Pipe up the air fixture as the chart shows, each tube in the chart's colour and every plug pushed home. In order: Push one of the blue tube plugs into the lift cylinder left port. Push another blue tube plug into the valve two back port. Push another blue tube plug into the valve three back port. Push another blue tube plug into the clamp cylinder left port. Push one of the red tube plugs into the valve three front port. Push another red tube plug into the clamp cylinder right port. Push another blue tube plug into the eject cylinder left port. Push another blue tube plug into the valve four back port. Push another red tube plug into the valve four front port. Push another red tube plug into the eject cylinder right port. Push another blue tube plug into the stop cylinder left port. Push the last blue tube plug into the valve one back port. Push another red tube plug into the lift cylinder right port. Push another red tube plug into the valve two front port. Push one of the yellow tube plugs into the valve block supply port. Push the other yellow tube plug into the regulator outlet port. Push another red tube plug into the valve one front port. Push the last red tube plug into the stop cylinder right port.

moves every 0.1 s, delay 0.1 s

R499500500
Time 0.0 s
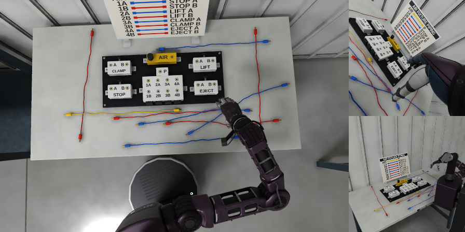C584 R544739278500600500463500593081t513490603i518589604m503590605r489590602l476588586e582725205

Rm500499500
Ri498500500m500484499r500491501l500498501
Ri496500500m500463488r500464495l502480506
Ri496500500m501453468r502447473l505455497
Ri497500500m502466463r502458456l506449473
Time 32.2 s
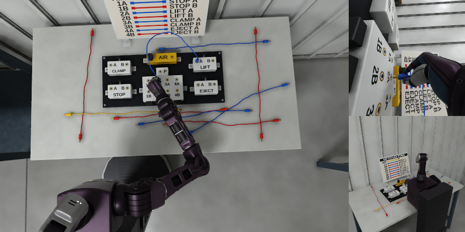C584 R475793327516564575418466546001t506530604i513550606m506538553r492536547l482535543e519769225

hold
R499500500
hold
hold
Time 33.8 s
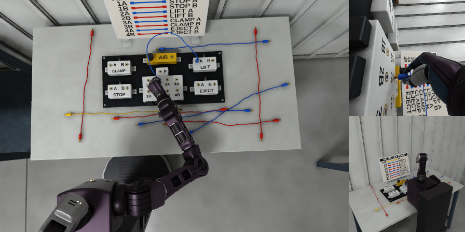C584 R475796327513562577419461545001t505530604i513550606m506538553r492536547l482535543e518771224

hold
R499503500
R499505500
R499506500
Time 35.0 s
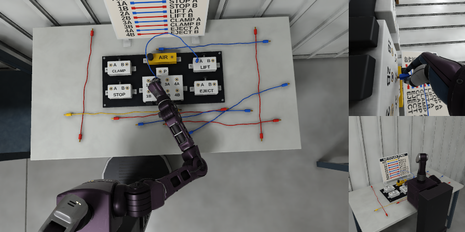C584 R475798326513561578420461544000t503533603i514550606m506538553r492536547l482535543e517772223

R501511500
R501512500t514523490i504473487
R501513500
R501513500t517521491
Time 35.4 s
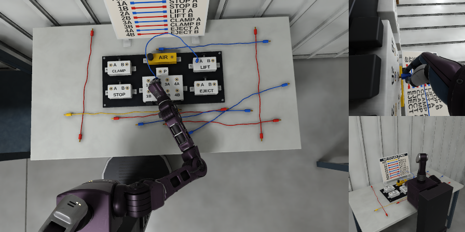C584 R475799326513561578420460544000t500536601i514551606m506538553r492536547l482535543e517772223

R501513500
Rt514520492
hold
R500506501
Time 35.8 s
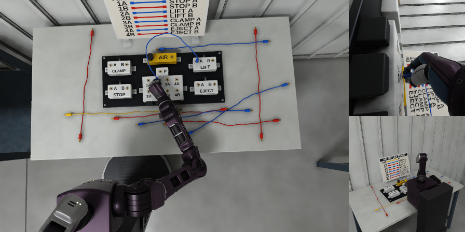C584 R475801326513561578420460544000t501536602i514551606m506538553r492536547l482535543e517773223

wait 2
R500504501t511518493i503476489
R500502501t505508498i501489497
Rt500499500i500501500
Rt500497500i499503500
R500501501t501495500i500504499
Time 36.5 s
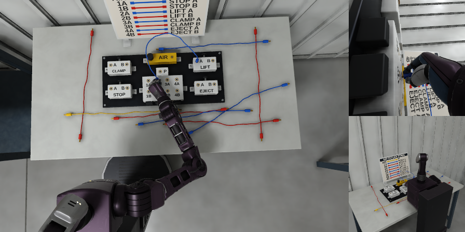C584 R476801326513562577420461545000t500534602i514553607m506538553r492536547l482535543e517772223

R500497501t506490502i499505499m500499503r500500502l500500502
R499490501t509491502i499504499m500498506r500499503l500499503
R499483502t509494502i499500500m500498506r500498506l500498505
R499478502t506498501m500500505r500500504l500499502
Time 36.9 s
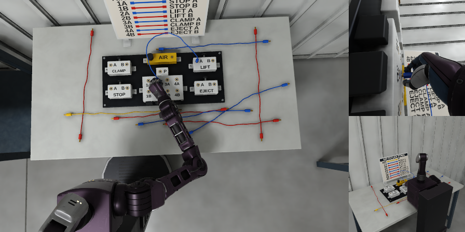C584 R476799327513562577419461545010t507525604i513558605m506536557r492535549l482534545e518771224

R499477502t504505501i500495500m500500504r500499505l501499504
R499482502i500493499
R500489502t501505500i500494500
Rt501505500i501495500l500500501
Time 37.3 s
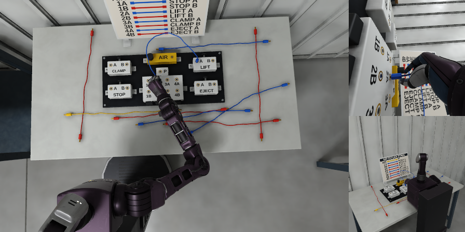C584 R476792328513562577419461545003t512528605i513552605m506536562r492534555l482533549e520769225

Rt501505500i501495500
Rt500505500i500494500
R499501499t500505500i500494500
Rt500507500i501493499
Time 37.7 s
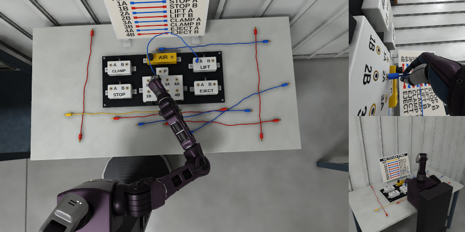C584 R476791328513562577419461545000t513532605i513548606m506536562r492533555l482533550e520769225

R499503499t500508499i501491497
R499505500t500508498
R499508500t501516494i503482493m500500499r500501498l500500499
R499510501t503523491i505474489m500500497r500500497l501500498
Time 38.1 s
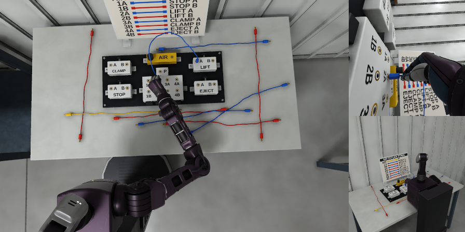C584 R476792327513562577419461545000t512536605i513547606m506536562r492533555l482533550e519769225

R499511501t503524490i505472487
R499513501m500500497r500500498l501500498
R500515500m500500497r500500498l500500498
R500516500t505521490r500500498l500500498
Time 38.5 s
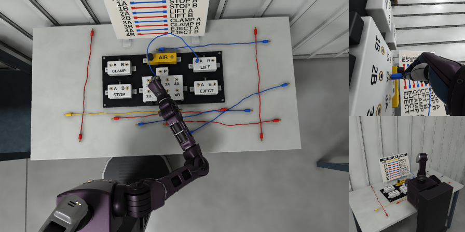C584 R476794327513561578419460544000t509540604i514545606m506537559r492534552l483533547e519770225

R500516501m500500497r500500498l500500498
Rr500500498
Rr500500498l500501498
Rm500500498
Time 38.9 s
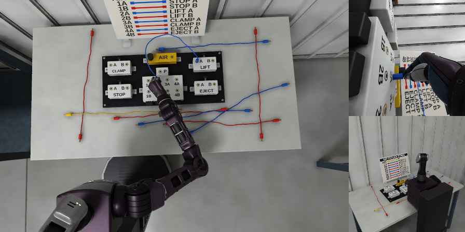C584 R476795327513561578419460544000t507541603i514545606m505538557r492534550l482533545e518770225

Rr499501498
Rm500500498l500501499
Rm500500498
R500508501m500500498r500501499
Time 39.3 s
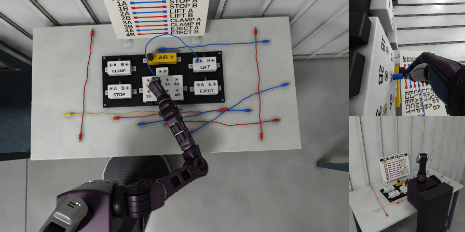C584 R476795327513561578419460544000t507541603i514545606m505538556r491534548l482534543e518771225

R500504501m500500498l500501499
R500501501r500501500
R500500501r500501500
R500500501t507512495i504481491m500499500r500500501l500500501
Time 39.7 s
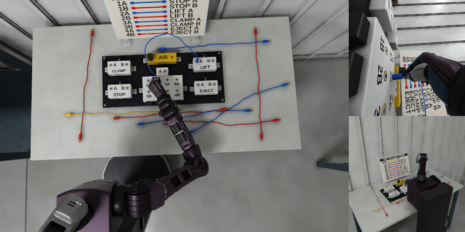C584 R476795327513562578419461545000t507541603i514544606m505539555r492535547l482535543e519770225

Rt506496500i501497498m500500502r500498502l501498502
Rt505482502i499511500m500499504r500499505l501498506
Rt506480502i499514500m500497505r500499504l501498506
Rt508480501i498515499m500498506
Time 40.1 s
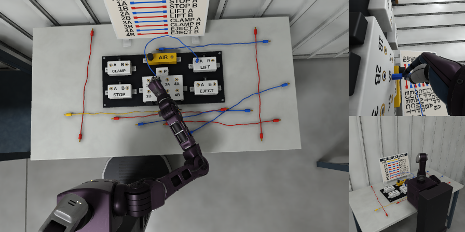C584 R476795328513562577419461545000t508532604i514549605m505538558r492534551l482533547e519770225

Rt505487499i499508500m500499503r500500502
Rt501497499i500502500m500500502l500500501
Rt499502500r500500502
Ri500498500r500500502
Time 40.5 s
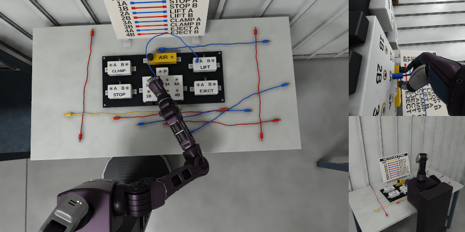C584 R476795328513562577419461545017t514518604i513559605m505536562r492534553l482533550e519770225

hold
hold
hold
hold
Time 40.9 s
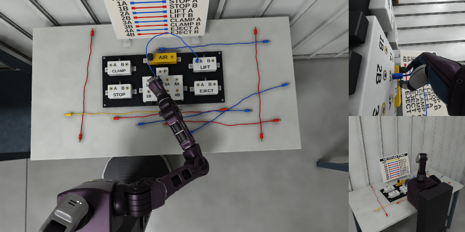C584 R476795328513562577419461545014t513520604i513558605m505536562r492534555l482533550e519770225

hold
hold
hold
hold
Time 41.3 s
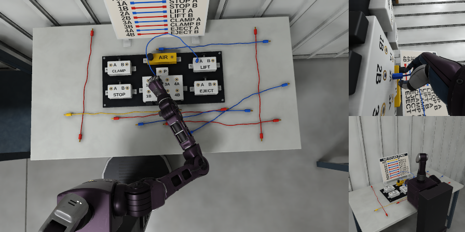C584 R476795328513562577419461545014t513520604i513558605m505536562r492534555l482533550e519770225

hold
hold
hold
hold
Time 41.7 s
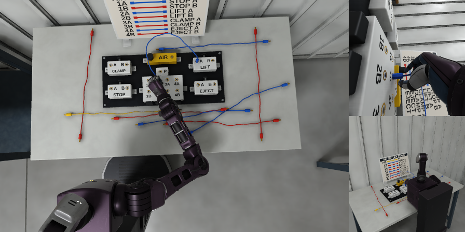C584 R476795328513562577419461545014t513520604i513558605m505536562r492534555l482533550e519770225

R499498499
R498492493
R497483487
R497470483
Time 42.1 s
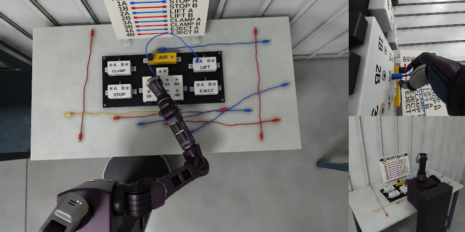C584 R476793326513562577419461545014t513520604i513558605m505536562r492534555l482533550e520770223

R496459483
R496448484499500501500
R496443483497501504500
R495445478489504511500e514479503
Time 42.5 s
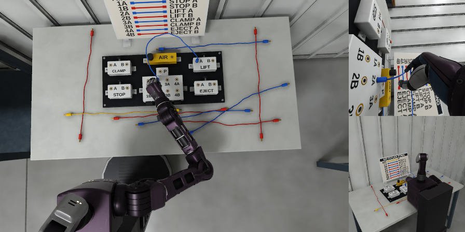C584 R475777320513563577420461545014t513520604i513558605m505536562r492534555l482533550e525763222

R493454471480507519500
R491470462474509524500
R490486456473509526500
R490504456473510526500
